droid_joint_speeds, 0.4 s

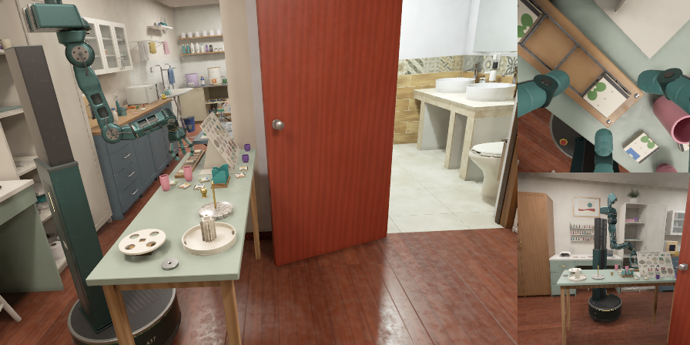R joints 17 3 102 39 -82 104, 462 -44 109, 20 -6 -98, -53 -85 -6, 68, tips 0 -42 153, 36 21 152, -37 22 152. Torso joints 824. Base. Camera -419 -1558 601, 64 69 -34, 71 -70 -7

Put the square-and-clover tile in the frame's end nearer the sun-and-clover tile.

[0.86, 0.13, 0.01, 0.27, -0.50, 0.08, 0.54, 0.000, 0.000, 0.000, 0.000, 0.000, 0.000, 0.000, 0.000, 0.000, 0.000, 0.000, 0.000, 0.000]
